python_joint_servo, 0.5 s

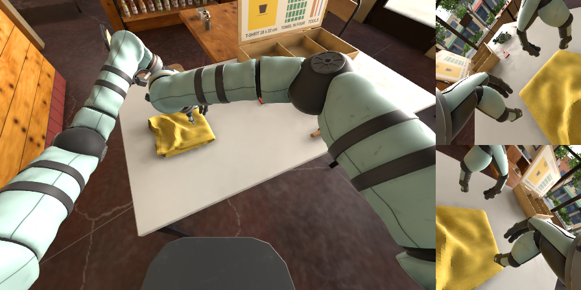R joints 108 13 -91 73 100 -109 152, 557 69 861, 0 0 -100, 85 -53 0, 37, tips 13 14 105, 18 64 106, 3 64 105. L joints 69 26 -13 57 95 -102 -17, 663 146 864, 0 0 -100, -37 93 0, 36, tips 12 -15 104, 18 -63 106, 3 -64 105. Torso joints 179. Base. Head 0 46. Camera 181 1 1280, 53 0 -85, 0 -100 0
right.servo_j([1.877, 0.228, -1.593, 1.275, 1.745, -1.899, 2.655])
right.gripper.move(0.037)
right.move_thumb(0.013, 0.014, 0.105)
right.move_index(0.018, 0.064, 0.106)
right.move_middle(0.003, 0.064, 0.105)
left.servo_j([1.210, 0.461, -0.228, 0.988, 1.664, -1.784, -0.297])
left.gripper.move(0.036)
left.move_thumb(0.012, -0.015, 0.104)
left.move_index(0.018, -0.063, 0.106)
left.move_middle(0.003, -0.064, 0.105)
torso.move(0.179)
base.move(0.000, 0.000, 0.000)
head.move(-0.001, 0.800)

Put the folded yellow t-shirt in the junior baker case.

right.servo_j([1.856, 0.272, -1.641, 1.350, 1.771, -1.917, 2.787])
right.gripper.move(0.038)
left.servo_j([1.240, 0.382, -0.255, 0.908, 1.620, -1.726, -0.377])
left.move_thumb(0.013, -0.016, 0.104)
left.move_index(0.018, -0.064, 0.106)
